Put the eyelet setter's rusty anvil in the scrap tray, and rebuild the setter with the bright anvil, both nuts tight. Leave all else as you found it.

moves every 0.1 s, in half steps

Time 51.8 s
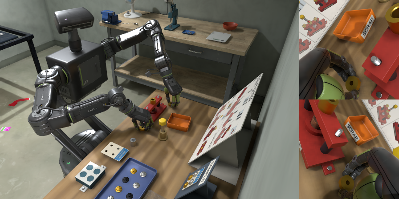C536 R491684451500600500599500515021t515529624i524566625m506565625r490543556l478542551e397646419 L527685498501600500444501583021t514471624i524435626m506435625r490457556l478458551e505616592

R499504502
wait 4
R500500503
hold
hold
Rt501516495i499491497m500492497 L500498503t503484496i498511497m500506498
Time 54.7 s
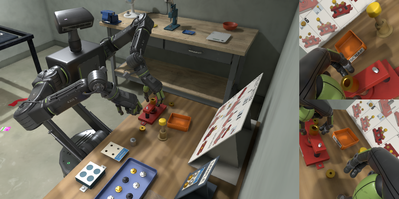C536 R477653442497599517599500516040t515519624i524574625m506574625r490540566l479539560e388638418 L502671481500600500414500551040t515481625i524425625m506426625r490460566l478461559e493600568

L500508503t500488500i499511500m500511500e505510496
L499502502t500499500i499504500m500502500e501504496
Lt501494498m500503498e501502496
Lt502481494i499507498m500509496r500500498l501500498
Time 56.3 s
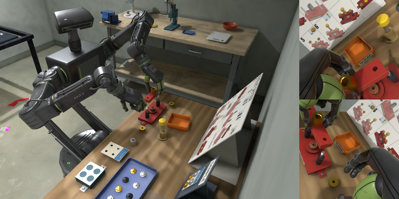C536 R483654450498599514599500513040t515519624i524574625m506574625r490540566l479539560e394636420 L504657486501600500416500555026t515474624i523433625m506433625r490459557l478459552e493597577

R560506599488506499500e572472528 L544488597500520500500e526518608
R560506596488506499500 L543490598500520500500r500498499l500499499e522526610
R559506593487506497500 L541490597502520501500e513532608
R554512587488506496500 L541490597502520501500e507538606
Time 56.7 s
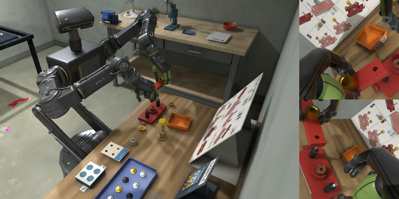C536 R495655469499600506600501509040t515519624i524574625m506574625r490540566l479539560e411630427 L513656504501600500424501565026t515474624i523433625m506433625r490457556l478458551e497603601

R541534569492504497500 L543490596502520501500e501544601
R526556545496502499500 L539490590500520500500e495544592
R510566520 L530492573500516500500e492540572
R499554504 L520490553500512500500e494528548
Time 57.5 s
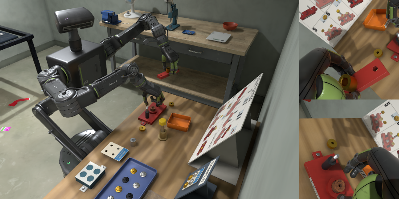C536 R504671482500600500600500507040t515519624i524574625m506574625r490540566l479539560e420634431 L525655529500600499437501578026t515474624i523433625m506433625r490457556l478458551e496614624

hold
hold
R497496498
L497492498
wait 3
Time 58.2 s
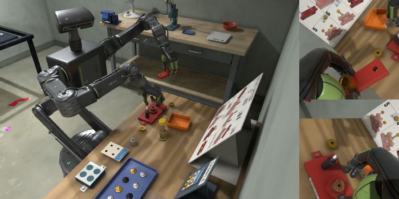C536 R504671481500600500600500507040t515519624i524574625m506574625r490540566l479539560e420634431 L525654529500600500437501578026t515474624i523433625m506433625r490457556l478458551e496614624

R496512499t500503500i500498500m500499500
R494526501t501509499i500496499m500496499r500500498l500500498
R496530502t500504500i500498500m500498500r499500500l500500499
R497522500t500508498i500496499m500496499r500500498l500500498
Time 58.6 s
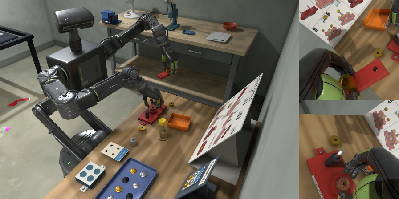C536 R504676482500600500600500507031t515525624i524571625m506571625r490540565l479539558e420636431 L525654529500600500437501578026t515474624i523433625m506433625r490457556l478458551e496614624

R497514500t499507500i500491500m501491500r500500501l500500501
R497506500t500508501i500489501m501489501
Rt500498501i500501501m500501501
R496500499t501503498i499502499m499501498r500500499l500500499
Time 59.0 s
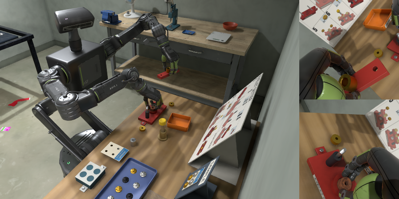C536 R504677482500600500600500507022t515529625i524566626m506566626r490540566l479539559e420637431 L525654529500600500437501578026t515474624i523433625m506433625r490457556l478458551e496614624

Rt501510496i499499498m499498497r500500497l501500497
Rt501513496i499495498m500494497 Lt501470489i499514496
Rt501510497r500500497l501501497
Rt500506499m500495499r500500497
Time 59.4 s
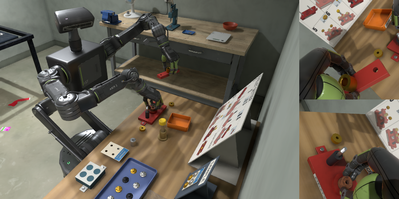C536 R503678482500600500600500507019t516533623i523566625m506566624r490540562l479540556e420638431 L525654529500600500437501578026t514474624i524433625m506433625r490457556l478458551e496614624

R498494499l500500498
R498476499r500500497l500500498
R497454500t500508498m500495499l500500498
R497436500
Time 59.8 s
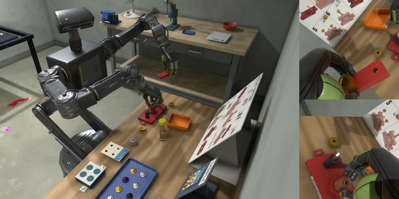C536 R503671482500600500600500507019t515531624i523565625m506565625r490540559l479540553e420636431 L525654529500600500437501578026t514474624i524433625m507433625r490457556l478458551e496614624

R502428497t500510497i500495499r500501498l500501498
R521436486t501512497i500494499m500494498
R542454472t501513496m500493498 Lt504470489i498513496
R563476457t501514495i499493498m500493497r499501499l500501499e527492523
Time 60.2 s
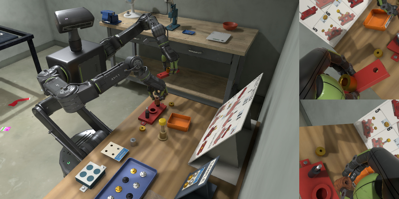C536 R510660477500600501600500507018t515532624i524565625m506565625r490541557l478541551e423631434 L525654529500600499437501578026t514474624i524433625m507433625r490457556l478458551e496614624

R576494447t501514496i499492498m500491497e535500530
R581500444r500502499e545510537
R580504445e546510542
R570512451
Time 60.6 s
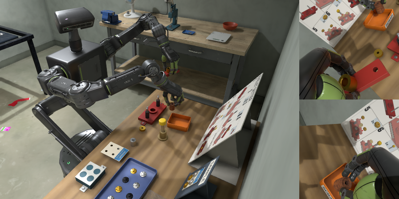C536 R528661466499600501600501507018t515532624i524564625m506564625r490543556l478542551e432631442 L525654529500600500437501578026t515474624i524433625m507433625r490457556l478458551e496614624

R557522458
R534534476
R513538490
R500526497
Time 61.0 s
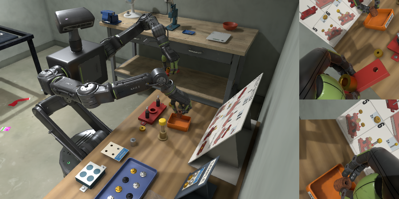C536 R535668461499600501600501507018t515532624i524564625m506564625r490543556l478542551e438636447 L525654529500600500437501578026t515474624i524433625m507433625r490457556l478458551e496614624

hold
hold
R497496500498500499500
hold
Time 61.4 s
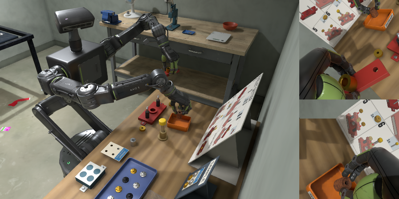C536 R535668461500600500600500507018t515532624i524564625m506564625r490543556l478542551e437636447 L525654529500600499437501578026t515474624i524433625m507433625r490457556l478458551e496614624

R497500498t502515495i498494498
R500510497
R502522497
R501532498
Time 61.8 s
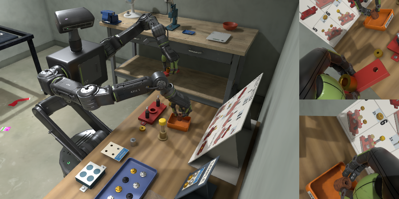C536 R535671461500600500600500507018t516532624i523565625m506564625r490543556l478542551e438638447 L525654529500600499437501578026t515474624i524433625m507433625r490457556l478458551e496614624

R498532499
R496528499
R496520499t500511497i499495499m500494498
Rt500504499i500498499m500498499
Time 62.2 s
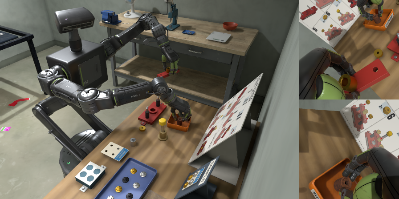C536 R536678460500600500600500507018t516532624i523565625m506564625r490543556l478542551e437641446 L525654529500600500437501578026t515474624i524433625m507433625r490457556l478458551e496614624

Rt500499500i500501500m500501500
Rt500497500i500503500m500503500
Rt500495500i500505500m500505500
Rt500489500i500510500m500509500r500500503l500498504
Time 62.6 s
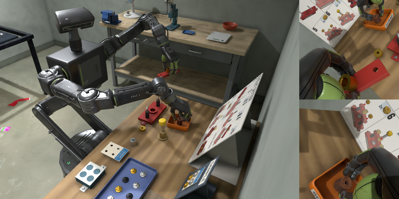C536 R536678460500600500600500507025t516528624i524568625m506568625r490543556l478542551e437642446 L525654529500600499437501578026t515474624i524433625m507433625r490457556l478458551e496614624

Ri500506500m500507500r500499504l500499503
Rt499494500r500498507l501498505
R497486500l501500503
R497462500r499501503l500500503
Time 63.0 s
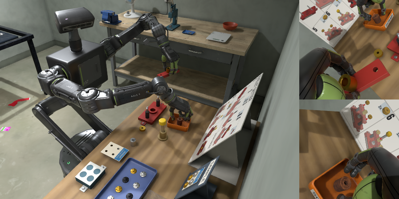C536 R536677461500600500600500507041t515519624i524574625m506575625r490541563l479540556e437641446 L525654529500600500437501578026t515474624i524433625m507433625r490457556l478458551e496614624

R497436498r500500502l500500502
R495414496e508452519 Lt505470489
R488406496t500499500i500501500l500500501e501448516
R471420485r500499501l500500501e486458495
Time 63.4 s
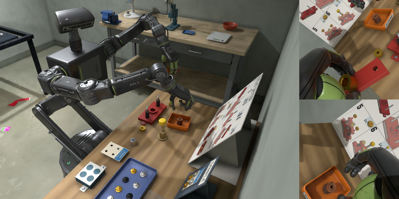C536 R535661460500600500600500507041t515519624i524575625m506575625r490541565l478540558e438632449 L525654529500600500437501578026t516474624i524433625m506433625r490457556l478458551e496614624

R450444470
R428470455r500500501
R415488447l501499501
R407498444 Lt502470489
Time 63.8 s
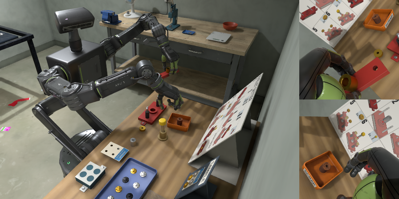C536 R519654450501600500600499507042t515518624i524575625m506575625r490540566l479539559e426630437 L525654529500600500437501578026t517474624i524433625m506433625r490457556l478458551e496614624

R406498445
R406498445e417508447
R406498445e412510453
R407498444e416512461
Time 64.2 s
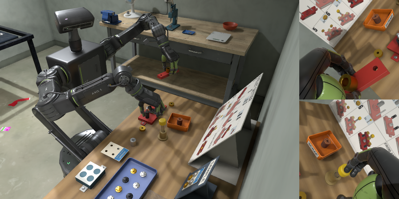C536 R499653438501600500600499507042t515518624i524575625m506575625r490540566l479539560e407632424 L525654529500600499437501578026t517474624i524433625m506433625r490457556l478458551e496614624

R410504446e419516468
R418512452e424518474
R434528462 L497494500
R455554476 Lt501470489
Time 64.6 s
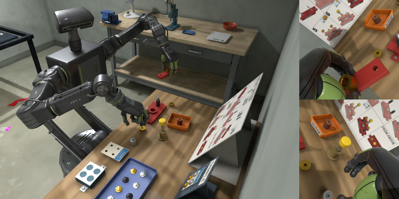C536 R483658428501600500600499507042t515518624i524575625m506575625r490540566l479539560e390637419 L525654529500600500437501578026t517474624i524433625m506433625r490457556l478458551e496614624

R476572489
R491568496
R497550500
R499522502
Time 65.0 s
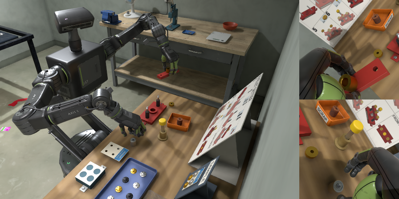C536 R481671427500600500600500507042t515518624i524575625m506575625r490540566l479539560e385643417 L525654529500600500437501578026t516474624i524433625m506433625r490457556l478458551e496614624

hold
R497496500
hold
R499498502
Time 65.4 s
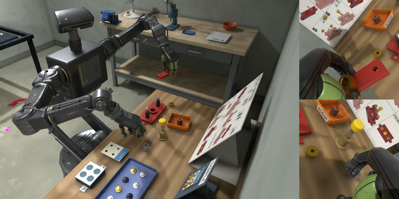C536 R481672427500600500600500507042t515518624i524575625m506575625r490540566l479539560e384643417 L525654529500600500437501578026t516474624i524433625m506433625r490457556l478458551e496614624

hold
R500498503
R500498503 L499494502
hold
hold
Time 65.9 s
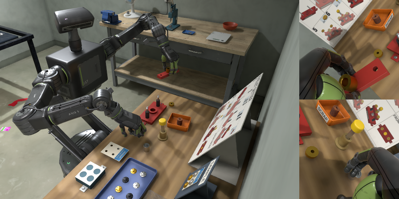C536 R481672428500600500600500507042t515518624i524575625m506575625r490540566l479539560e385643417 L525654529500600500437501578026t516474624i524433625m506433625r490457556l478458551e496614624

R525500484
R553500467
R564502463e559494512 L499496502
R557502465
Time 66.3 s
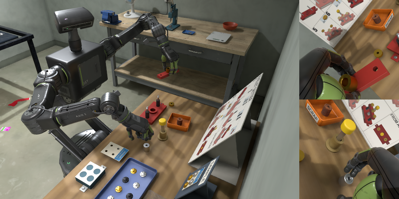C536 R491672422500600500600500507042t515518624i524575625m506575625r490540566l479539560e394643419 L525654529500600500437501578026t516474624i524433625m506433625r490457556l478458551e496614624

R531498479
hold
R497496500
hold
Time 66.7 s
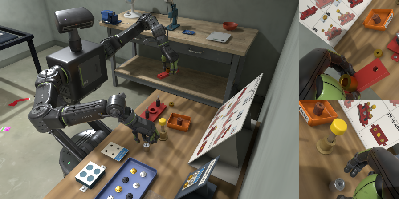C536 R495672419500600500600500507042t515518624i524575625m506575625r490540566l479539560e398643420 L525654529500600500437501578026t516474624i524433625m506433625r490457556l478458551e496614624

R499500502
R502514501t500505500i500498500m500498500r500500499l500500499
R503528502t500503500r499500500l500501500
R500528503t500506499i500498500m500497499r500500499l500500499
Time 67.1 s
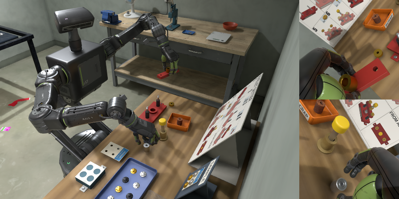C536 R496676419500600500600500507038t515521624i524574625m506573625r490540566l479539559e398644420 L525654529500600500437501578026t516474624i524433625m506433625r490457556l478458551e496614624

R499522502t500503500i500496500m500496500r500500501l500500501
R497514500t500510500i500489500m500489500
R499508502t500509501i500489501m500489501
Rt500501500i500498500m500499500
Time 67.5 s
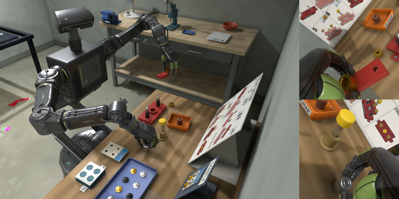C536 R496680419500600500600500507021t515529624i524565626m506564626r490540566l479539560e398646420 L525654529500600500437501578026t516474624i524433625m506433625r490457556l478458551e496614624

Rt500503499i499501499m500500499r500500499l500500499
Rt501510496i499498498m500497497r500500497l501500497
Rt502514495i499494498m500493497
Rt501512496r500500497l501500497
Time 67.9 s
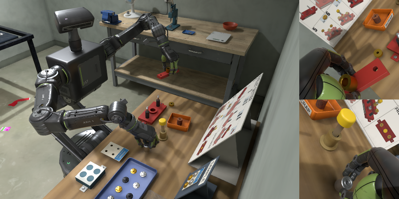C536 R496680419500600500600500507020t515530623i523565625m506565625r490540565l479539558e398646420 L525654529500600500437501578026t516474624i524433625m506433625r490457556l478458551e496614624

Rt501513497i499492499m499492498r500500497l501500497
Ri499492498r500500497
Rr500500497l500500498
Rt501514496r500500497l500500498
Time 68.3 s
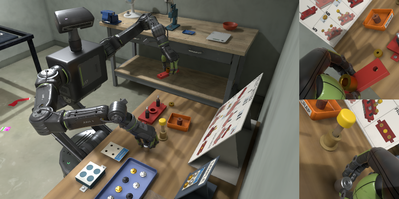C536 R496680420500600500600500507019t515530624i523564625m506564625r490540561l479539555e398646420 L525654529500600500437501578026t516474624i524433625m506433625r490457556l478458551e496614624

R496496499
Rr500501498l500501498
hold
hold
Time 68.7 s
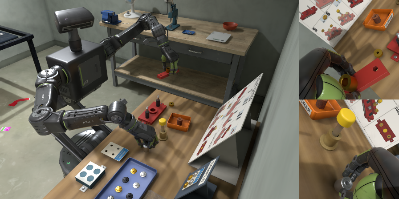C536 R496680419500600500600500507019t515530624i523564625m506564625r491541558l479540552e398646420 L525654529500600500437501578026t516474624i524433625m506433625r490457556l478458551e496614624

R499472502r499501499l500501499 Lt501470490
R499442502
R499414502
R498402503t500514496r500501499l500501499e516454509
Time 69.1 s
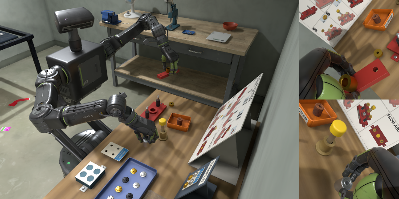C536 R496670419500600500600500507019t515530624i523564625m506564625r490541557l478541551e399642420 L525654529500600500437501578026t515474625i524433625m507433625r490457556l478458551e496614624

R501410518e521454511
R504430538e519464512
R508460569e516478509
R509484593e517486508
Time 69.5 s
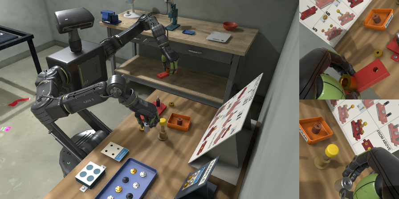C536 R497655428500600500600500507019t515530624i523564625m506564625r490542556l478542551e402634422 L525654529500600500437501578026t515474625i524433625m507433625r490457556l478458551e496614624

R510496606e518490509
R510496606e526488512
R511496604e531488516
R511496604e535486520
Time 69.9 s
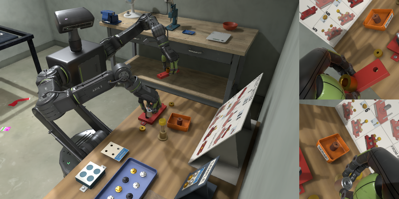C536 R500655450500600500600500507019t515530624i523564625m506564625r490542556l478542551e408631425 L525654529500600500437501578026t515474625i524433625m507433625r490457556l478458551e496614624

R510498606e540486523
R511496604e542482527
R509500600
R508510592
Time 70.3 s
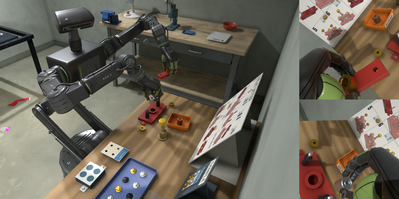C536 R503655473500600500600500507019t515530624i523564625m506564625r490542556l478542551e417628431 L525654529500600500437501578026t515474625i524433625m506433625r490457556l478458551e496614624

R504540561
R499570527
R497574508
R497556500 L497494498
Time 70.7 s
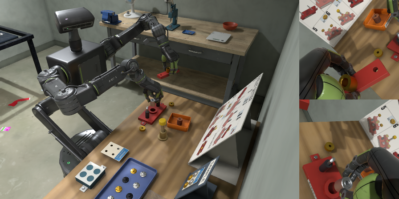C536 R504668482500600500600500507019t515530624i523564625m506564625r490542556l478542551e421633432 L525654529500600500437501578026t515474625i524433625m507433625r490457556l478458551e496614624

R496530499
hold
hold
hold
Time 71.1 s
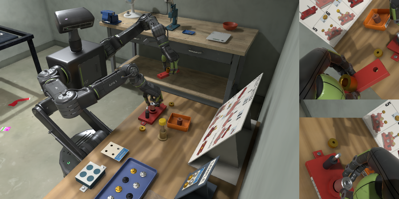C536 R503672482500600500600500507019t515530624i523564625m506564625r490542556l478542551e420635431 L525654529500600499437501578026t515474625i524433625m507433625r490457556l478458551e496614624

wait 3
R498496496
hold
hold
R497498500
hold
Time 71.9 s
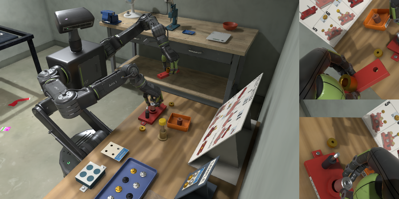C536 R504672481500600500600500507019t515530624i523564625m506564625r490542556l478542551e420635431 L525654529500600500437501578026t515474625i524433625m507433625r490457556l478458551e496614624

R497500500
R499506502 Lt503470489i499513496m498516494
R498512503e500500500
R496516502
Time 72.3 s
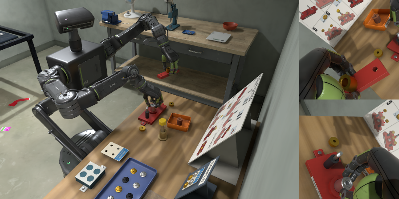C536 R504674482500600500600500507019t514530624i523564625m506564625r490542556l478542551e421636431 L525654529500600500437501578026t515474625i525433625m504433626r490457556l478458551e496614624

R496518499 Lm500515494
R496522499
R497516500
R497506500
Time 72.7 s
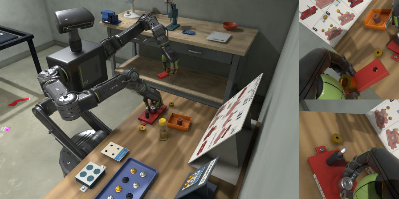C536 R504678482500600500600500507019t514530624i523564625m506564625r490542556l478542551e420638431 L525654529500600500437501578026t515474625i525433625m505433626r490457556l478458551e496614624

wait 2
Rt501511497i499495499m500494498r500501500
R497496500t500504499i500498499m500498499r500501500
R498494499t500499500i500501500m500501500r500499500
R498490499t500497500i500503500m500503500r500499500
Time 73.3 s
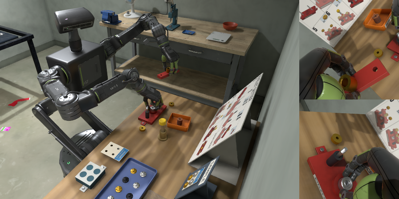C536 R504678482500600500600500507022t514528624i523565625m506565625r490542556l478542550e420638431 L525654529500600500437501578026t515474625i525433625m505433626r490457556l478458551e496614624

R496470499t500495500i500505500m500505500
R496446499t500493500i500507500m500507500r500499504l501498502 L495494496
R497420498t501495500i500504500l501498505 L485494476500496500500
R495410494t501495500i500504500m501505500r500499507l500499504 L475496451500490500500
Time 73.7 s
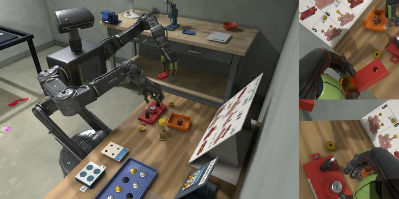C536 R504665482500600500600500507035t515522624i523572625m506572625r490541560l479540554e420633432 L523654526500600499435500576026t515474625i525433625m505433626r490457556l478458551e497613622

R479426471504498501500l499501504e476468492 L463498424501484498500e508456428
R461452445507496500500r500500504l500499504 L455498408501480498500e503448407
R448472423510496500500 L451496400501480498500e499452396
R442482415512496501500r500500502l501499502 L450498401498480499500e493458391
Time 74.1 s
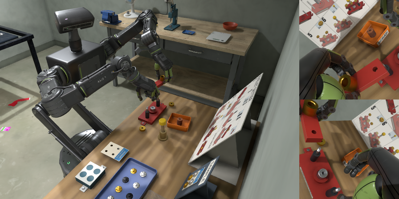C536 R495656469500600506600500509040t515519624i523574625m507575625r490541565l478539558e411630427 L514655506500600501425500566026t515474625i525433625m505433626r490457556l478458551e497604603

R442486415510496503500 L453498404498480499500e485464391
R442486418509494502500l500500501 L453500406498480499500e479472386
R442488418512494501500 L456506413498480499500e475482391
R444488419512494501500 L461512422498482499500e475492401
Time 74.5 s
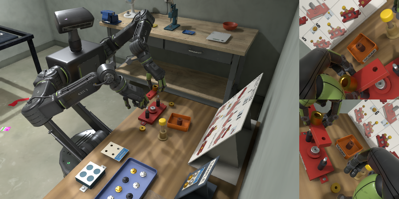C536 R482653451499599514599500513040t515519624i523574625m507575625r490540566l478539559e395635420 L504658486500600501416500554026t515474625i525433625m505433626r490457556l478458551e493597579

R453490434509496502500 L475524451500488500500e485504433
R467492454506498502500 L487534480e499510469
R485494481 L500522500e504508491
R495494496 Le503502500
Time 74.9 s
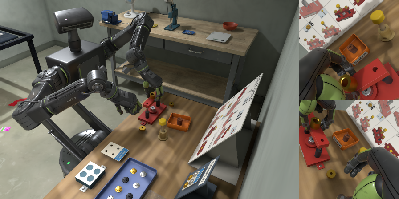C536 R477652442498598518599500515040t515519624i523574625m507575625r490540566l478539559e387637418 L502664481500600501414500551026t515474625i525433625m505433626r490457556l478458551e492599569

L499494504
hold
hold
hold
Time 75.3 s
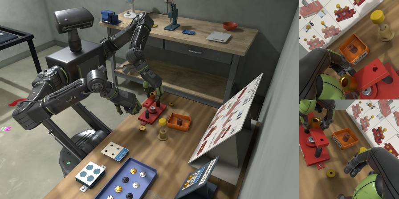C536 R476652442497598518599500515040t515519624i523574625m507575625r490540566l478539559e387637418 L502664481500600501414500551026t515474625i525433625m505433626r490457556l478458551e492599569

R501498506
R501498508 L502494504
Lt502470489i497514495m501515494
hold
